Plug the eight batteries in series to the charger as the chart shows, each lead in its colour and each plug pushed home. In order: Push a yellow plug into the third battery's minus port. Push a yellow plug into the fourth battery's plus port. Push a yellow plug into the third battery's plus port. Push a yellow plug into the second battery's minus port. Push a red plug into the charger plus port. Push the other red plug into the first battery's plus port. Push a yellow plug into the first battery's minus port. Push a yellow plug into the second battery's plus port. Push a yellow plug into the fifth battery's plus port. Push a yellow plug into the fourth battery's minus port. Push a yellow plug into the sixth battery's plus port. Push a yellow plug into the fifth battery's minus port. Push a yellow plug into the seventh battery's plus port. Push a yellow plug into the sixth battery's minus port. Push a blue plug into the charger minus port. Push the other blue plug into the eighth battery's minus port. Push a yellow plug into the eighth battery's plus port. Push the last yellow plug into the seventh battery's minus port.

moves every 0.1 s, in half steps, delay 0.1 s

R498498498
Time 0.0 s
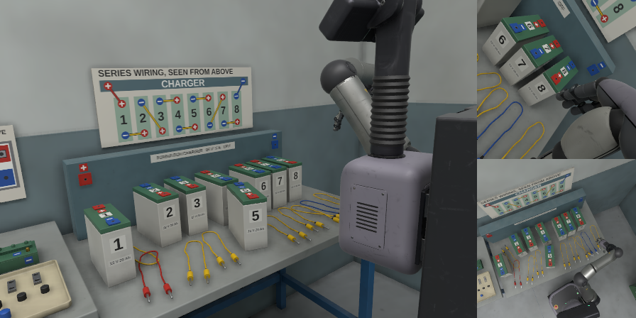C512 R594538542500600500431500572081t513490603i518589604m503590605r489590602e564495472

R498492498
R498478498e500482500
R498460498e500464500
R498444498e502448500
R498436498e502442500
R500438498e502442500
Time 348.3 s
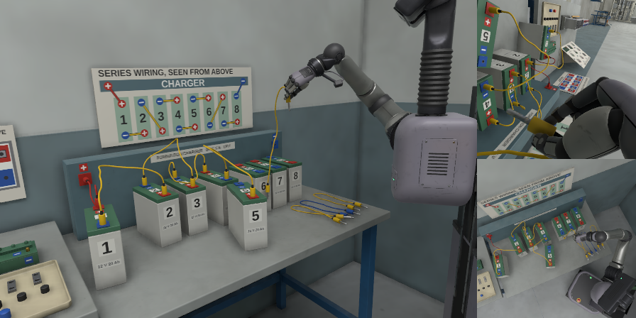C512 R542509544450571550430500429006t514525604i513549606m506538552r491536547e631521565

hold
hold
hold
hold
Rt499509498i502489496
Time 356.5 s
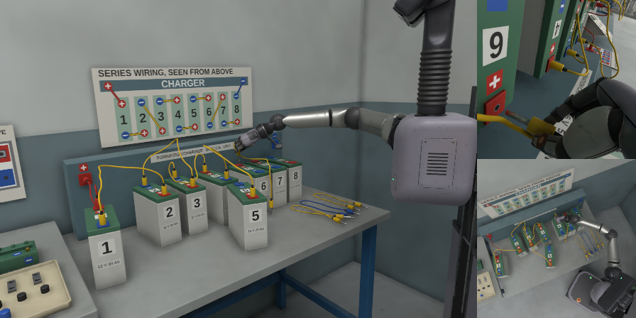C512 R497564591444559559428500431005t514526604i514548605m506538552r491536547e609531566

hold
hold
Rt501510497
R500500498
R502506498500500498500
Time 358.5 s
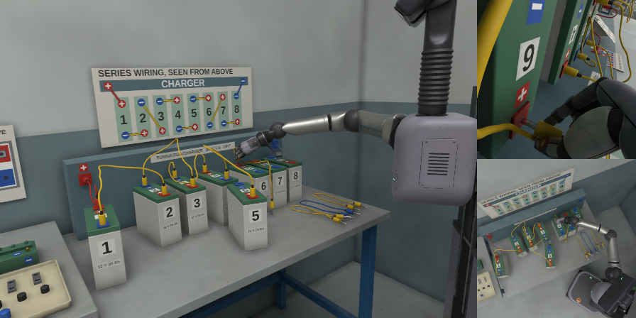C512 R497571591444558559428500431005t510525604i513548606m506538552r491536547e608534565

R500506500
R500500500
R500496500
R502494500
hold
R502494498t503520493i504479491
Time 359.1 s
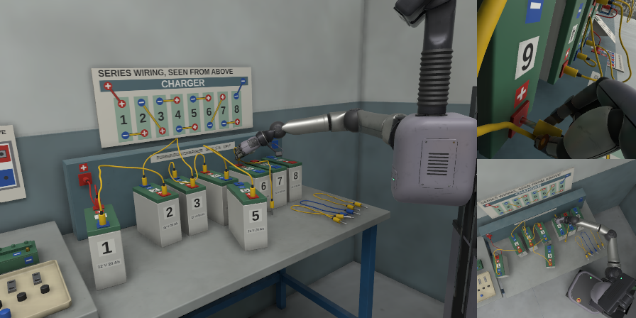C512 R497571591444559558428500431005t511526604i513548606m506538552r491536547e609534566

Rt502513497i503486495
Rt502511497i502488496
hold
Rt501512497i501487495
hold
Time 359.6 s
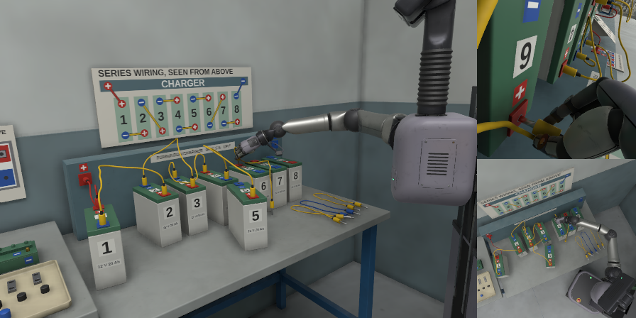C512 R497571591444559558428500431006t512526604i514549606m506538552r491536547e609533566

hold
hold
R503498497
R503502497
R503504497
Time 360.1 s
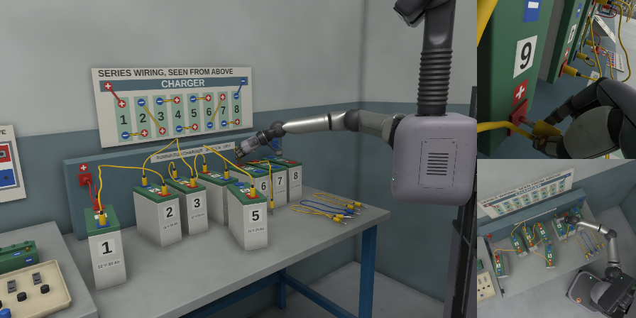C512 R497571591444559558428500431006t512525605i513548606m506538552r491536547e609533566

R502510498
R500514498
R500518498500500498500t502515496i502485495
R500520498t503517495i503482493
Rt504519494i504480492
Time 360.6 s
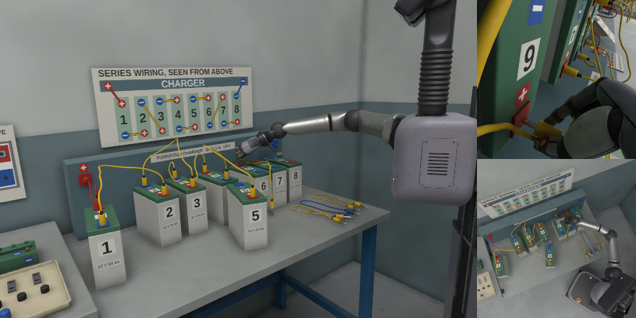C512 R498572591444559559428500431006t510525605i513549606m506538552r491536547e609534566

Rt504521492i504477490
Rt504523491i504475488
Rt504524491
Ri505474488
hold
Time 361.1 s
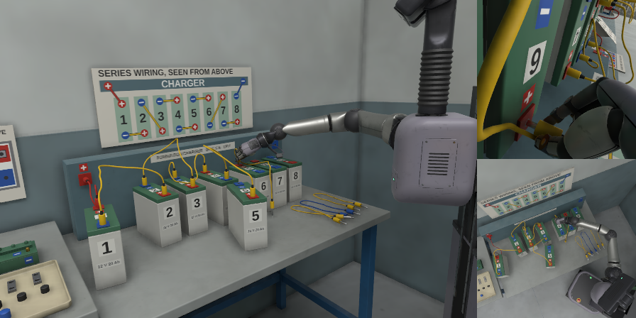C512 R498573591444559559428500431005t510526604i514549606m506538552r491536547e609534566

Ri504475488m500500501
R500504500497500497500t504516495i503484493r501499502
R500502502493500494500t503504499i501499498m500499504r501499504
R500496502490500491500t502496500i499508499m499499508r501497506
R500486502487500487500t502494500i499509499m499499505r500498506
R498466502487500487500t502494500i499509499r500499505
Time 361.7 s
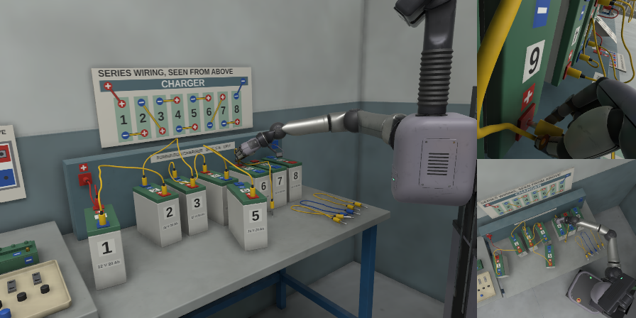C512 R498573591445562557428500431006t511526604i513551606m506537556r492535550e608534565

R498450500487500487500i499504500m500500502
R500456498t501499500i500501500
hold
R501488496t500501500m500500502
Ri500499500
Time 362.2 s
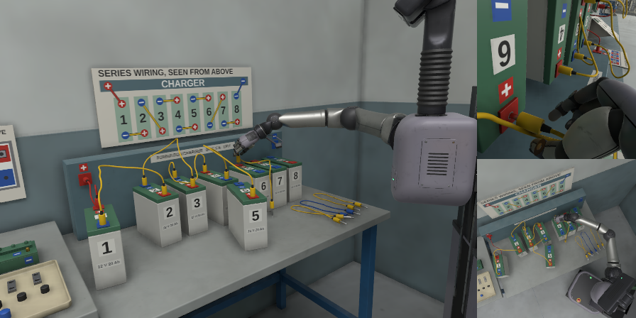C512 R498567592450570552428500431015t513520604i513559605m505537560r492534555e605531565

hold
Rm500500501
R500498498498500498500t500505500i500496500
R500496498495500495500
R500496498492500492500i500496500
R498496500490500491500t500504500i500496500
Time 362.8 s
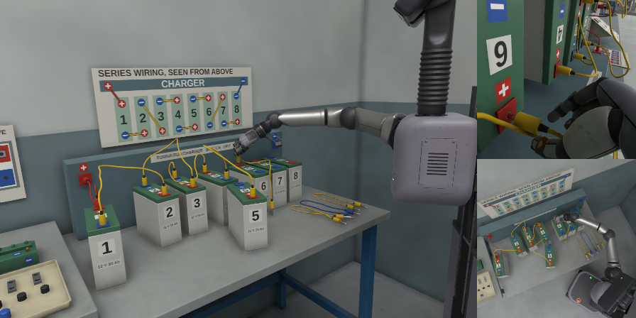C512 R498567592451571551428500431010t513524604i513556605m505537562r492534555e605531564

R498496500490500490500t499504500i500496500
R498496500488500489500i500496500
R500498498490500490500t500504500i501495500
R500500498492500492500t500504500i500495500
R500504498493500494500t500503499i500497499
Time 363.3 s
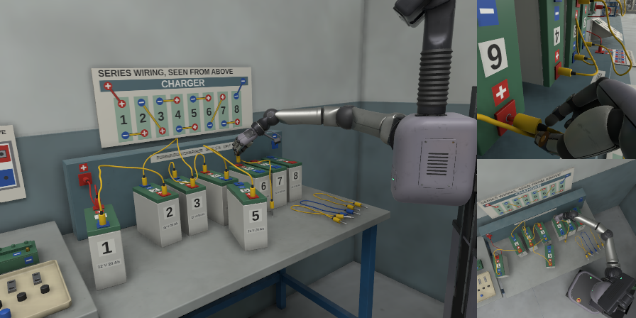C512 R497566592457578545428500431002t512529604i513550605m505537562r492534555e601530563

R500508498t501507498i501494498m500500498r500500498
R500514498t502511496i502491496m500500497
R500518498t501509497i501492497r500500497
R500524498t502510497i501491497m500500497
R500528498m500500497r500500498
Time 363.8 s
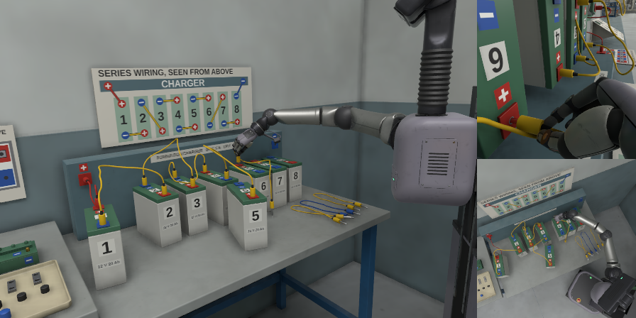C512 R497567592458580543428499431000t511532604i514547604m505537560r492534553e599531562

R500532498r500500498
R500536500m500500497r500500498
R500540500
Rt504511497m500500498r500500498
R500538502m500500498
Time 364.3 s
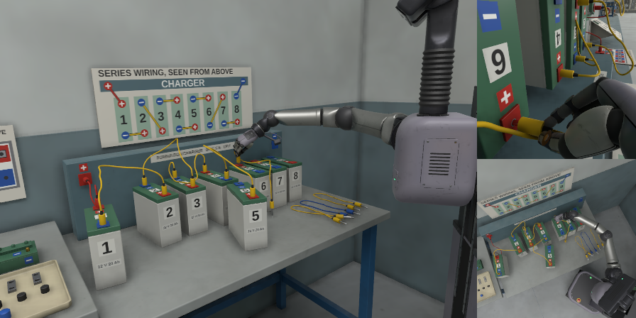C512 R498568591457579543428498431000t509531604i514546604m505537556r492534550e599531563

hold
Ri501492497m500500498r500501499
hold
hold
R500508500m500501499r500501499
R503492497t503503498i500499499m500500502r500500501
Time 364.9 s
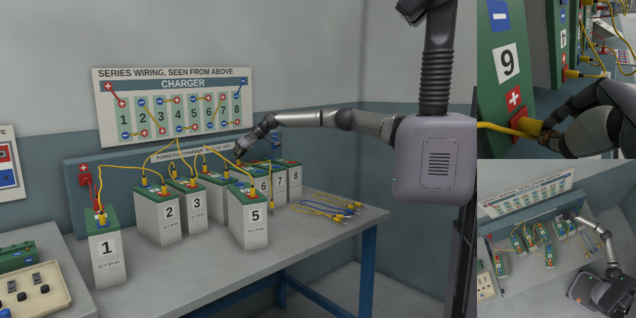C512 R498571591457580543428499431000t510531604i514546604m505537553r492535548e599532563

R511464488t503490500i499512501m500500503r500499505e517490506
R522438474t503481500i499519501m500499508r500500506
R545430447498504498500t502480501i499519501m500499504r500500506
R565448420497506495500t501487500m500500502r500500504
R580488401493510494500t500495500i500504500m500500503
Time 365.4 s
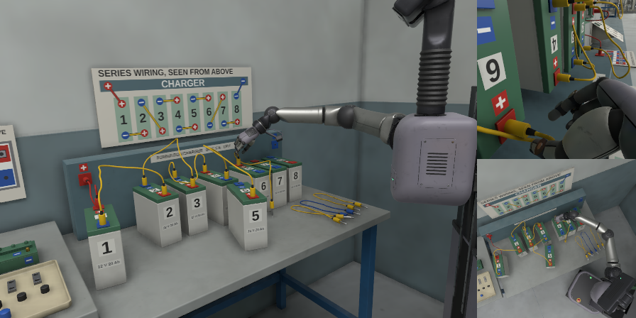C512 R501564588459580543428500431020t513517605i513562606m505536559r492535553e604529564

R586524390490512491500
R588546385488512491500
R588552383488512491500
R583552390490512491500
R574546400490510491500
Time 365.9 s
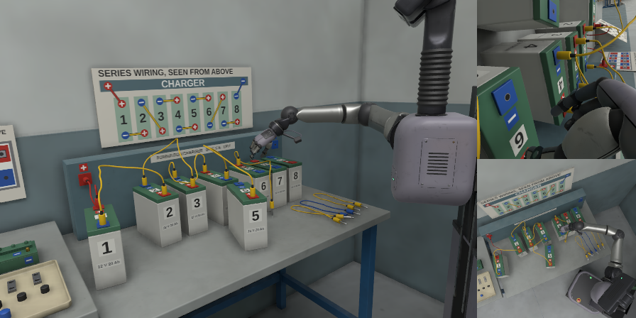C512 R517567568467585541422500437027t513512605i513566606m505536562r492534556e622529567

R557536421491508494500
R541526444493506494500
R524516466
hold
hold
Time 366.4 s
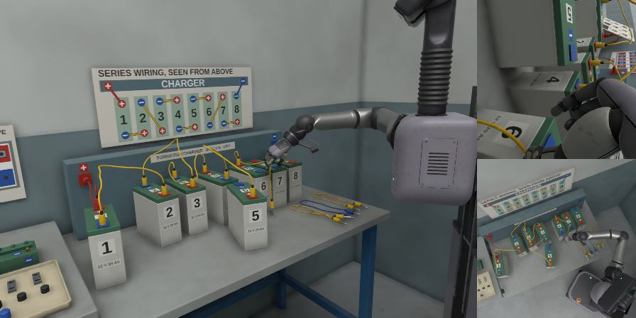C512 R529574553472588539419500441027t513512605i513566606m505536562r492534556e631533567

R501500496
hold
hold
R503520497500500502500
R503546497501500504500
R507580497501500506500
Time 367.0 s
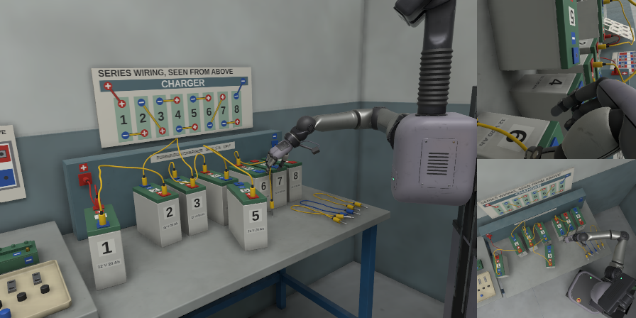C512 R529576552472588538419500442027t513512605i513566606m505536562r492534556e631533567

R507604497501500506500
R509614498501500506500
R507608497
R505588497499500504500
R503564497
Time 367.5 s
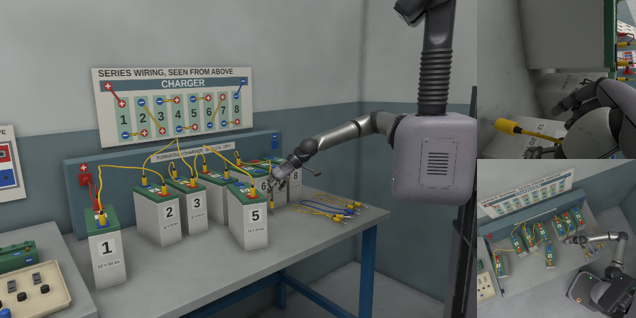C512 R530596552469587539419497442027t513512605i513566606m505536562r492534556e631536567

R503538497
hold
hold
hold
hold
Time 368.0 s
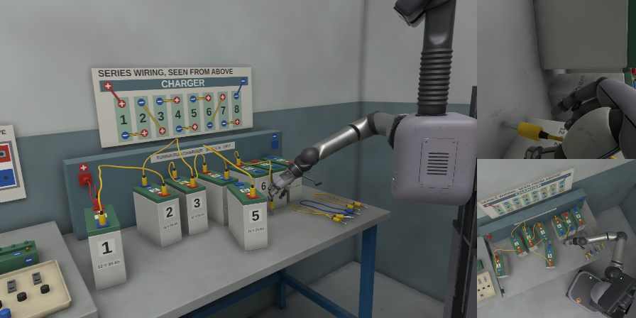C512 R531603552468587538419496442027t513512605i513566606m505536562r492534556e629537567

R498500510500500498500t500506500i500496500
R493500521499500496500i500495500e498502502
R492504525t500506500i500494500
R494506519t500502500i500497500
R498510510498500498500t500505499i501494499r500500499
R499514504t500502500i500498500r500499500
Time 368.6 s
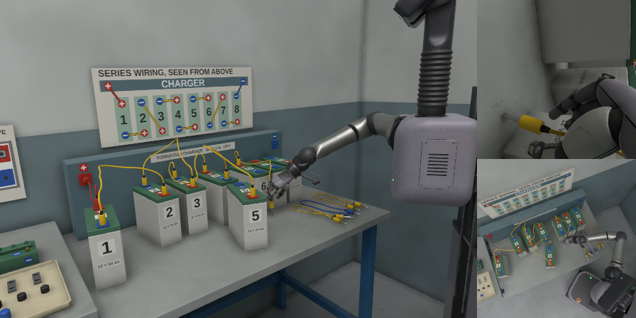C512 R530603555470588538419497442019t513518605i513561606m505536562r492534556e629537567

R500516500t500503499i500495499
R500518500t499500500i499500500
R500518500
R500516498r500501500
R500512498i500501500
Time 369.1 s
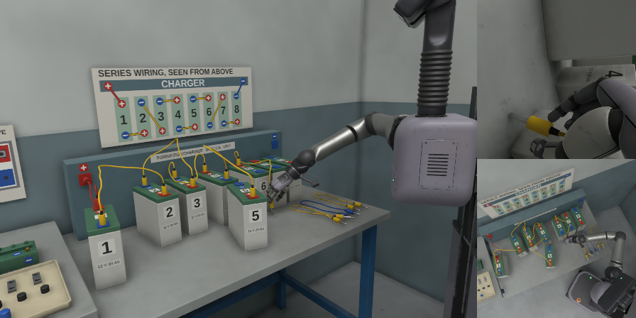C512 R530607556471588537419497442014t513520604i513558605m506536562r492533556e627538567

R500508498
R500506498
hold
hold
hold
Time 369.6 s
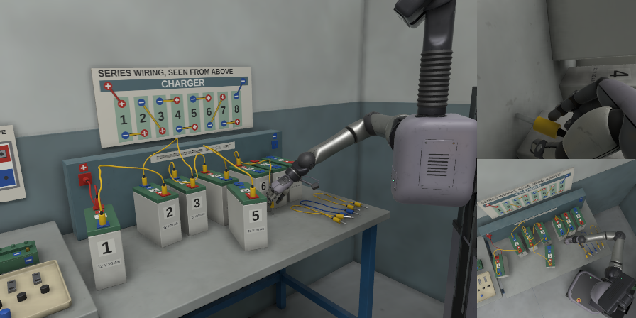C512 R530609556471588537419497442015t512520604i513559605m506536562r492534556e626538567

hold
R490498498t500504500i500496500
R482498498
R482498498i500496500
Rt500503500i500495500
Rt500503500
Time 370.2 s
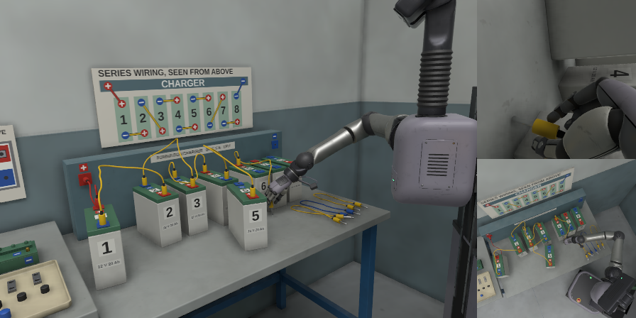C512 R528609556471588537419497442010t512524604i513555605m506536562r492534556e624538567

Ri500495500
R500496498t500503500i501495500
R500494498t500503500i501495500
R500488498t500503500i501495500
R500480498t500503500i500495500
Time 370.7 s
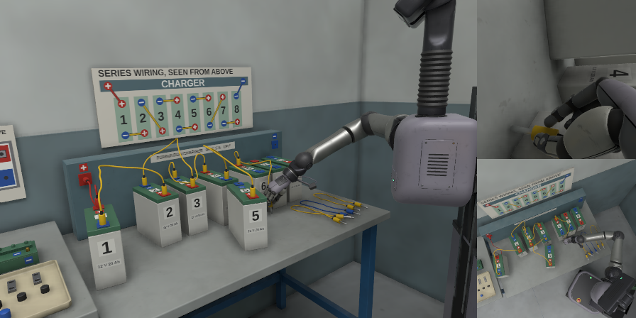C512 R528609556471588537419497442003t513527604i513549606m506536562r492534556e624538567

R501462496t500504501i500495500
R501444496t500504500i501495499
R501430496t500504500i501494498
R501426496t500506500
R501434496i500498499
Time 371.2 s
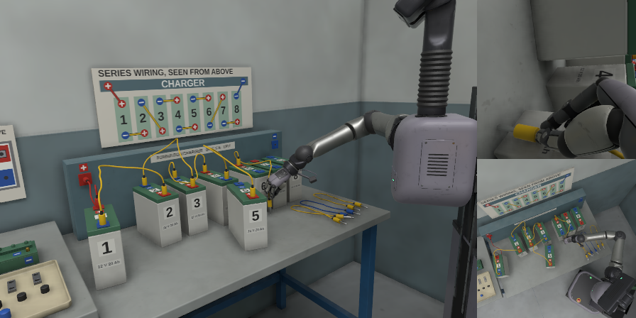C512 R528601556471588537419497442000t513531605i515541605m506536562r492534556e627536567

R501448496t500508499
R501468496t500509498i500498499
Rt501512496i501492497m500500499r500500499
Rt502517494i503486494m500500497r500500497
Rt503521492i504483492
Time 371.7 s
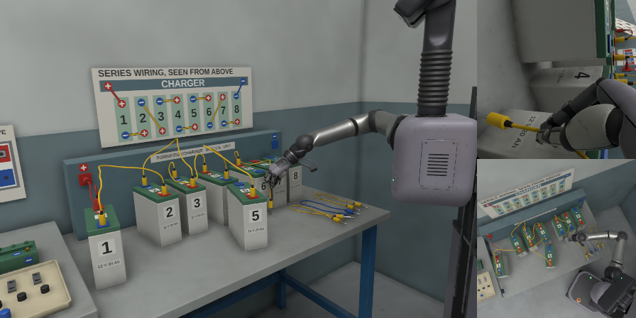C512 R528591556471588537419497442000t512532606i514540604m505536562r492534556e629535567

Rm500500497
Rt504520492i503484492m500500497r500500498
Rr500500498
Rm500500497r500500498
Rr500500498
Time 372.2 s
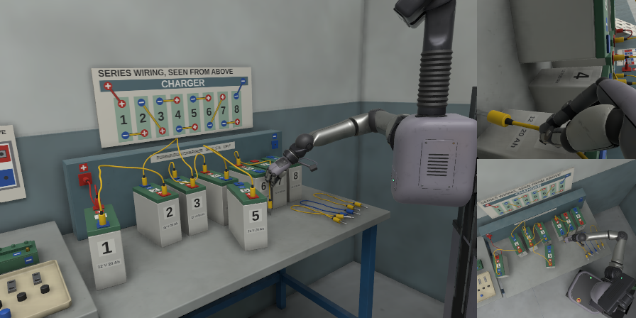C512 R528591556471588537419497442000t508535605i515538604m506537557r492534552e629535567

Rm500500497r500500498
Rr500500498
Ri502489494r500500498
Rm500501498r500501498
Rt507513495
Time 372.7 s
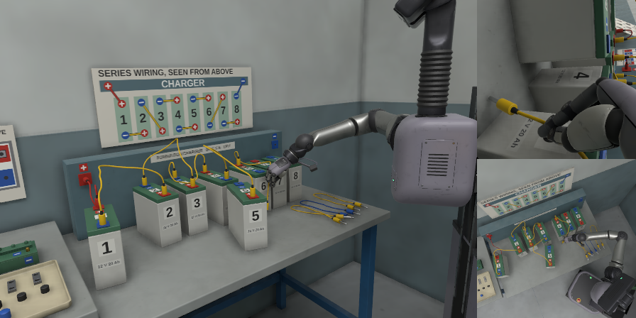C512 R528591556471588537419497442000t507539603i516534602m506537554r492534549e629535567

hold
Rr499501499
hold
hold
hold
hold
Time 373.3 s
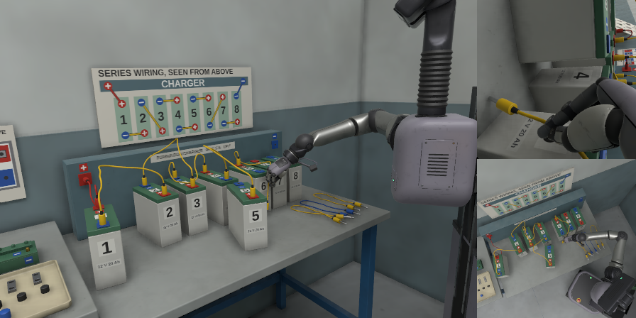C512 R528591556471588537419497442000t507540603i516533602m506538553r491536547e629535567

hold
hold
hold
hold
hold
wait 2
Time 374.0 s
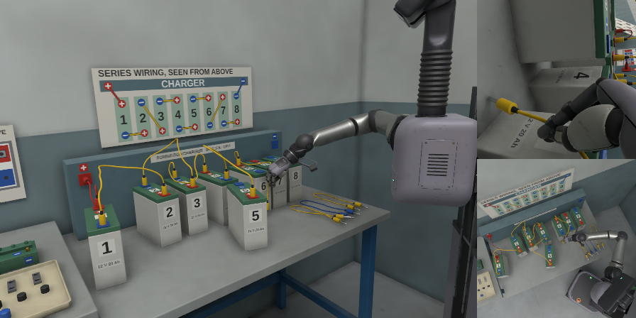C512 R528591556471588537419497442000t507541602i516532601m506538553r491536547e629535567

hold
hold
hold
hold
hold
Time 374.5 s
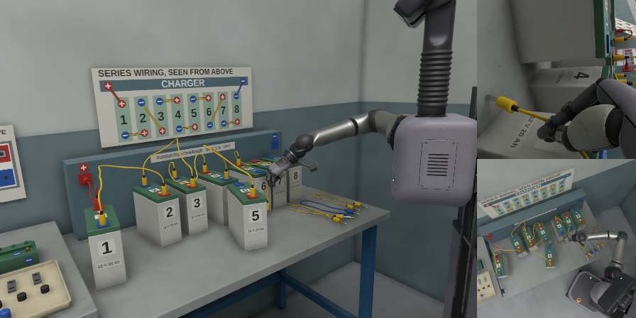C512 R528591556471588537419497442000t507542602i516532601m506538553r491536547e629535567

hold
hold
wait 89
R507502489501494504500t506509497i501494497
R515506479500488508500t506497501i499506502m500499502r501499503
R522514466497480512500t505480503i497524505m500497505r500499505
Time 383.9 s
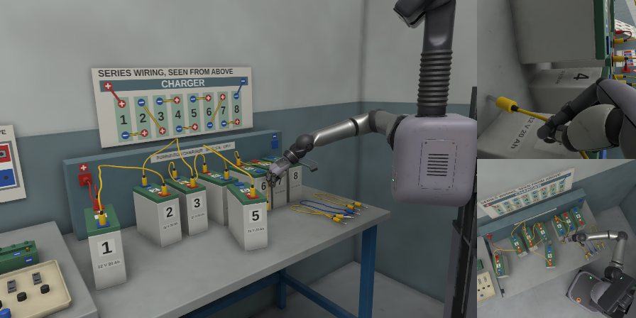C512 R528591555469588537420497441000t507543602i516532601m505538553r491536547e630535567

R523520462496472516500t505471503i497532505m500500506r500498508
R514528464496464518500t505472502i497529503m500500505r500498506
R502532474495462521500i498521500m500500505r500499504
R492534482495462521500t501493500
R486532489495464521500m500500503
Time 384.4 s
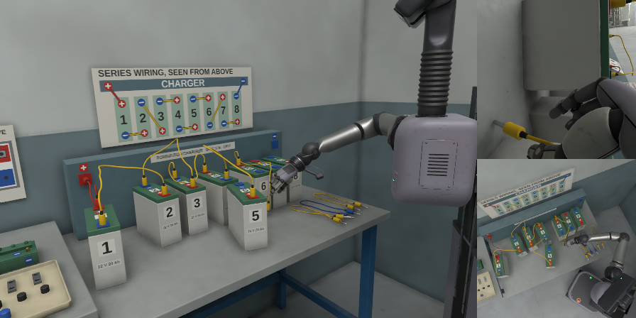C512 R531596548453584526435487425024t512513604i513564605m506536560r491533555e634538567

R480532499498466520500t501499500i500501500
R472532508498466520500
R466528513498470520500
R466522515496476518500
R473514510497486514500
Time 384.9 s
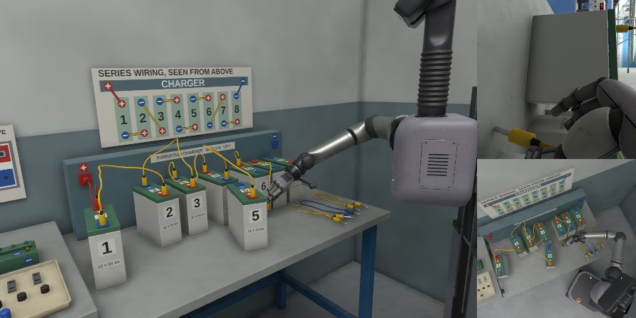C512 R526603549439578511456478413027t513512604i512566605m506537562r491534555e629541567

R484506507498492508500
hold
hold
hold
hold
R502502502500502502500t500505500i500495500
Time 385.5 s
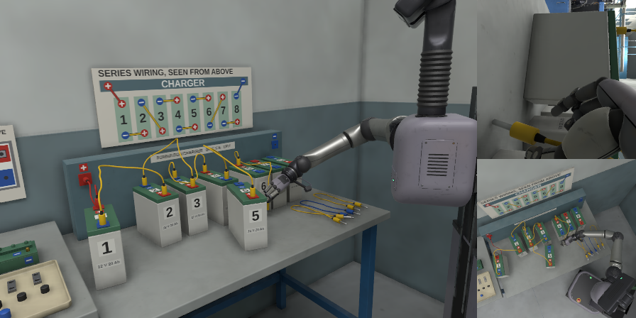C512 R523604550435575507462475411027t513512604i512566605m506537562r491534555e625543567

R503508505499502504500
R505514507499502506500t500505500i500495500
R505520505t500504500i500496500
R503520503t500504499i501495499m500500499
R500518500498500502500t500502500i500499500m499500500
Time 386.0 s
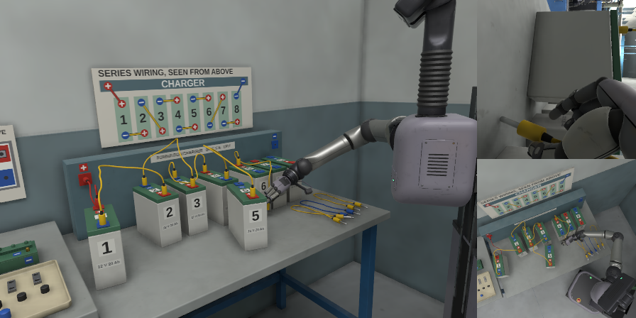C512 R524607551433574507462473412019t513517604i512560605m506537562r491534555e625544567

Rt500503499i500496499
Rt501508499i501491498m500500498r500500498
Rt500501500i500498500m501500500r501500500
Rt500498501i500504501m500500501
Rr500500501
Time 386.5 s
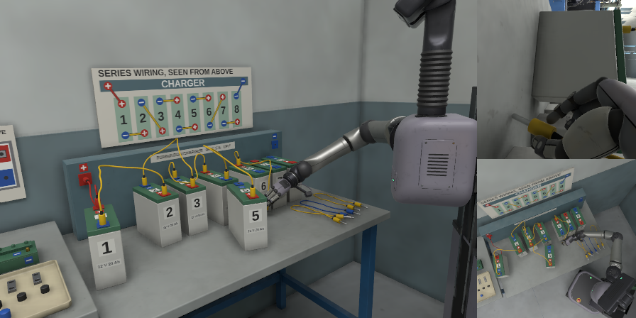C512 R523609551432573506462472412010t513523604i513554604m506536561r492534555e624545567

hold
Rt500504500i500496500
R502500500502500500500t500506500
R501502504
Rt500505500i500495500
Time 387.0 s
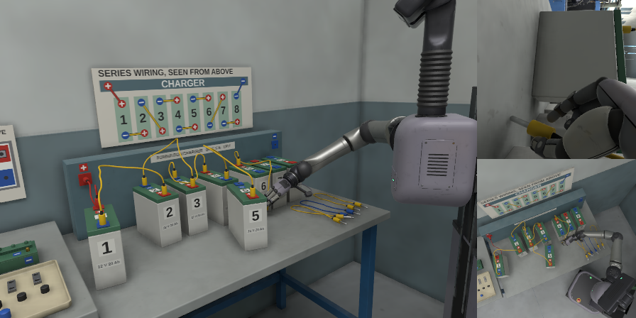C512 R524609551432573506462472412010t513523604i513556605m505536563r491534555e624545567

Rt500504500i500496500
Rt500504500i500495500
Rt500501500i500499500
R500496498t500506498i501493498m500500499r500500499
R500494498t501511496i502488496m500500497r500500498
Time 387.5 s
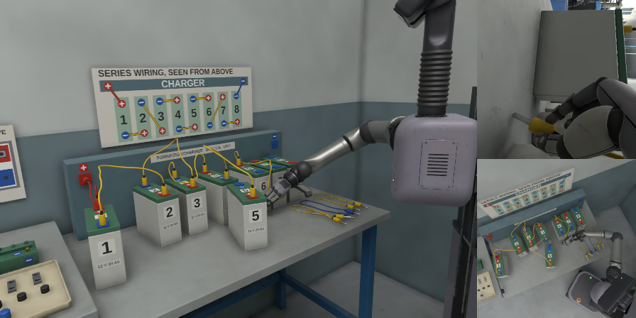C512 R524609552432573507462473412006t513527605i513553606m505536563r491534555e624545567

R498482498t501515494i502484494r500500497
R499464496t501516495i502484494m500500497
R499432494m500500497r500500498
R502402490502500498500t501512496i502487495r500500498
R507370485504496499500t501508498i502492498m500500497r500500498
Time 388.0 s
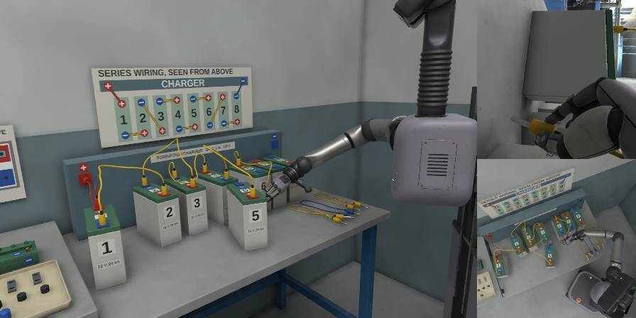C512 R523602552432573507462473412000t513532603i514546604m505537558r491534552e626544567

R515350479509492498500t500501500r500500498
R513340468513490497500t500503499i500498499m500500497r500500498
R509362467513490497500t500499502i499501502m500500506r500500505
R505410477t500500502
Ri500500502
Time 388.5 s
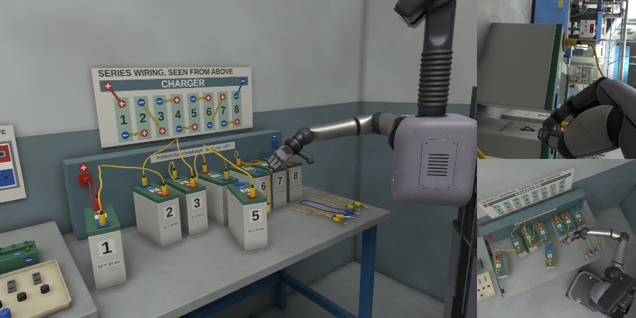C512 R526574547433574508467479408000t513534604i514545605m505536559r492533552e634537567

R501484496502500498500t500503500i500497500
Rt500507498i501492498m500500499r500501500
R498498498t501513495i502486495m500500497r500500498
Rt502516494i503483493
Rt501507498i501493498m500500497r500500498
R501502496t501504499i501496499r500500498
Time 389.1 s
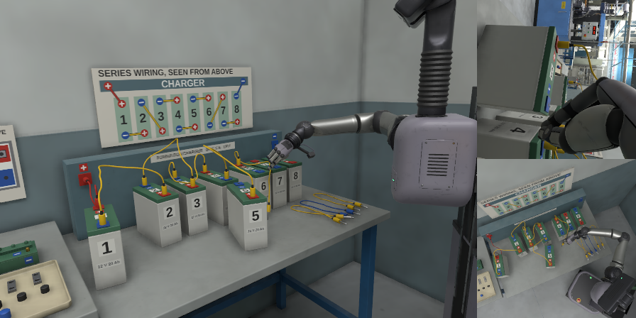C512 R526571546433574509467481408000t512536604i514543605m505537560r491534554e634536567

R504512493498502500500t501495500i500505501m500499500r500500499
R507526487494502501500t501483500i499518501m500500503r500500502
R510540484491504502500t500477500i498526501m500500504r500500503
R510548482489504502500i499521499
R511554480489504502500t500489499
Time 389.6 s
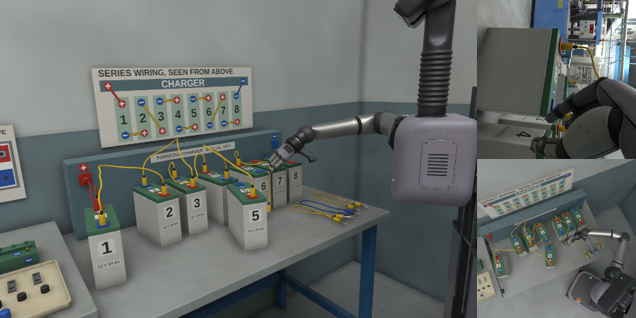C512 R527576544433574507466478409018t512518605i513561607m505536562r491534555e635537567

R511556480487504501500i500503499
R508558483487504501500
R507558487487504501500
R504560493490504500500i500499500
R502560498490504500500t500500501
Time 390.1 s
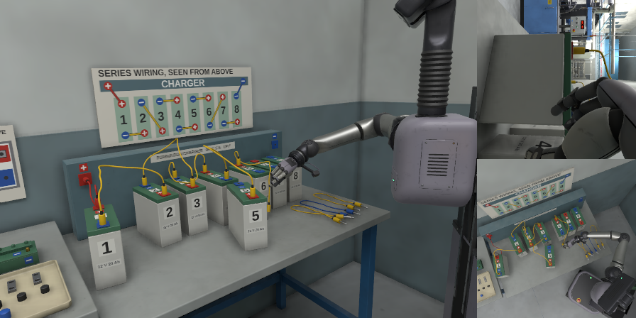C512 R528587541432574503464470412028t513512604i513567606m505537562r491534555e635539567

R499560504489504502500
R494558509491504502500t500501500
R489556514491504502500
R482552516494504501500
R478540516
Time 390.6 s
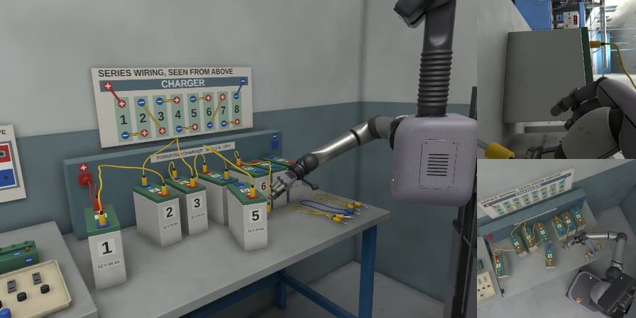C512 R528599543432573499462463415027t513512604i513566606m505537562r491534555e631541567

R478528516
hold
hold
R498500502500500500500
hold
